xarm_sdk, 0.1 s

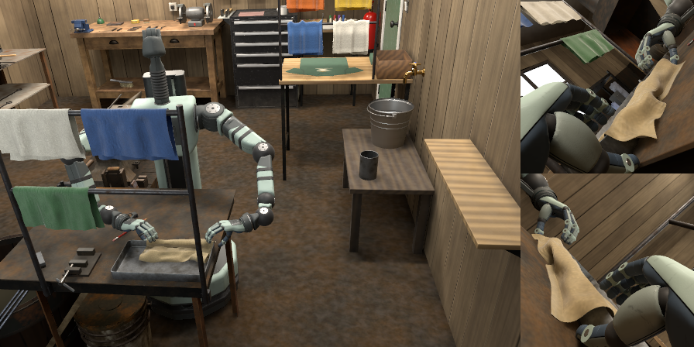R 559 -30 752, 42 57 -70, 42 56 71, 45, tips 12 11 104, 18 68 105, 3 68 106, -11 69 102. L 594 197 752, 23 -68 -70, -23 66 -72, 48, tips 12 -8 104, 18 -69 105, 3 -68 105, -11 -69 102. Base. Camera 1912 309 1724, -88 4 -47, 7 100 -4
right.set_servo_cartesian([559.3, -30.0, 752.5, 134.5, -0.2, 143.3])
right.set_gripper_position(475)
right.move_thumb(12.2, 10.6, 104.5)
right.move_index(17.9, 68.2, 105.4)
right.move_middle(3.2, 68.3, 105.6)
right.move_ring(-10.6, 69.0, 102.3)
left.set_servo_cartesian([594.1, 197.3, 751.9, -134.3, -0.3, -160.8])
left.set_gripper_position(506)
left.move_thumb(11.7, -7.9, 104.4)
left.move_index(17.8, -68.7, 105.3)
left.move_middle(3.2, -68.2, 105.2)
left.move_ring(-10.8, -68.9, 102.4)
base.move(0.0, 0.0, 0.0)

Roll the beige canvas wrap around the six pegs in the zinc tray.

right.set_servo_cartesian([563.7, -21.9, 752.9, 134.5, -0.2, 143.3])
right.set_gripper_position(474)
right.move_thumb(12.3, 10.8, 104.5)
right.move_index(17.8, 68.4, 105.4)
right.move_middle(3.2, 68.0, 105.6)
right.move_ring(-10.5, 69.2, 102.3)
left.set_servo_cartesian([595.0, 185.7, 750.9, -134.2, -0.4, -160.9])
left.set_gripper_position(391)
left.move_thumb(12.9, -10.6, 104.5)
left.move_index(17.8, -68.5, 105.4)
left.move_middle(3.2, -68.6, 105.2)
left.move_ring(-10.8, -69.3, 102.4)
base.move(0.0, 0.1, 0.0)
